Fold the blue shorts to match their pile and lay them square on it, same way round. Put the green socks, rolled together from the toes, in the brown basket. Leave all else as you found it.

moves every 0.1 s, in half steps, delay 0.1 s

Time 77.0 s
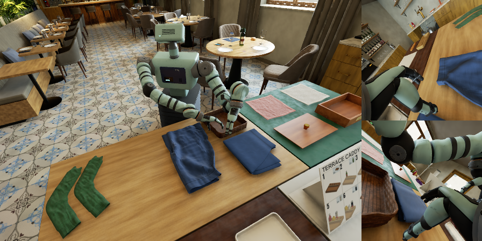C538 R539685461543589489584455470078t512494605i518584605m503584606e437635503 L548656425492600498529504596061t512497605i518424605m503424605e565668494

R481488512501502507500t500505501i500497501m500499500 L481498505497502500500
R464484513500504513500t500501500i500499500 L469498506
R469486509500504510500t500503501i500498501m500499500 L476498506
Rt500498499i500501499
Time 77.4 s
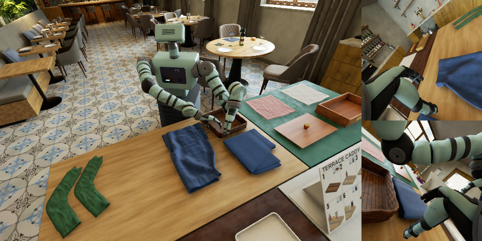C538 R535684462539591488586459468074t512497605i518582606m503584606e437623501 L545656425492600497530505595061t512497605i518424605m503424605e564669494

Re490520497 L498496501500502500500
R499498506t500498499e476548496
R496496505t500499500i500504499e469562496 L497496502t500499500i500501500m500501500
R477490510499502506500t500502501e461540495 L481498505497500500500e483508498
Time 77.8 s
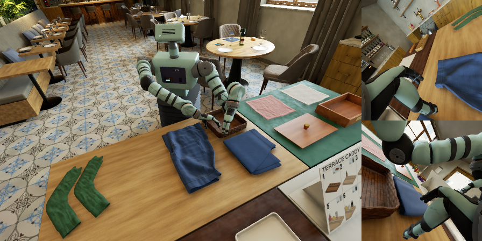C538 R534684463537592488586461468074t513495604i518580607m503584606e435623501 L544656425492600497531505595061t513497605i518424605m503424605e563669494

R455484514501506514500t500507501i500502499m500499499e454502493 L463500508496502498500i500502500m500502500e475512497
R442478517500508520500t500501500e453476491 L453502508496504498500t500497500i500503500m500501500e473512498
R437478516500508520500t500500499i500498500m500498500e457464493 L448504508496504498500t500499500i500502500m500501500e473514498
R435482515502508522500t500502500m500498500e461456495 L448504508494504499500t500497500i500503500m500501500e472514499
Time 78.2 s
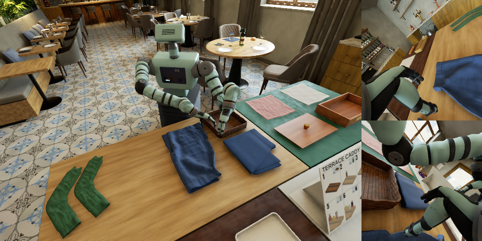C538 R524680464526596487588471463072t513498605i518583606m503583605e423624499 L536657426493600495532507594057t513496605i518427605m503425605e558672494

R434486513501510524500t500499499i500501499e466452499 L446504509494504499500t500499500i500501500m500502500e471514502
R432488510501510524500t500501500i500501500e467452500 L443506511496506498500t500497500i500502500m500501500e470514503
R428490508503512520500t500506500i500497500m500497500e466456501 L443508514496506498500t500499500i500500501m500502500e470516503
R424494506503518513500t500501500i500497500m500499500 L443508514494504499500i500500501e470516503
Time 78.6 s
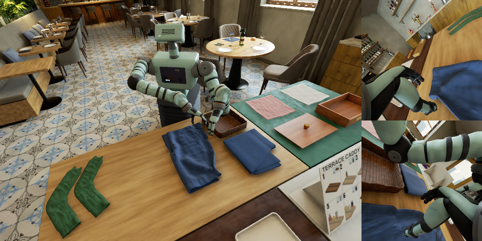C538 R509678466509599486589485456071t513499605i518583606m503581605e414614499 L524659427494599491536510593054t513494605i518428605m503427605e552675495

R420496504502524503500t500503500i500498500m500498500 L441508513494504499500i500499500e470516503
R417498501503526498500t500498500i500499500m500500501 L440510514e469514506
R416500499503526498500t500499500m500499500 L439512517497502500500e469514506
R416498499502528499500i500498500 L441510518e471514508
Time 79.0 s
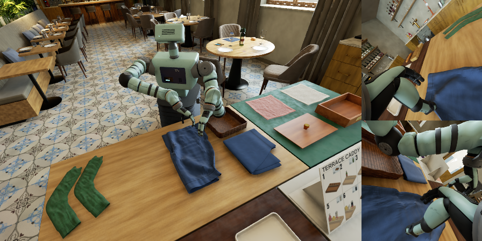C538 R491678466505599486580488441066t513501605i518580606m503579605e399614501 L511662429494599488538513592053t513494605i518428605m503428605e545678496

R416498497502528499500t500501500i500500499m500499500 L441512518497502500500i500501500e471514508
R417498494503528498500t500502500i501500500 L442514520e470512511
R415498495502528496500t500507500i500497500m500497500 L442516520498502501500
R415496495500528497500t500501500i500498500m500499500 L442516520498502501500
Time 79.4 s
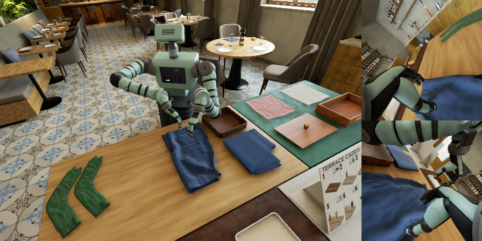C538 R472678464505599487565487425064t513502605i518579605m503578605e385615506 L499666433495599486539515591053t513494605i518428605m503428605e539681498

R418498495502528499500t500505500i500495500m500497500 L442516520496502501500t500499500
R419498494502528499500t500498500i500499500m500499500 L443518521
R422500495499528498500t500499500i500499500m500498500 L444518523497502500500
R424500496497528500500 L447518523
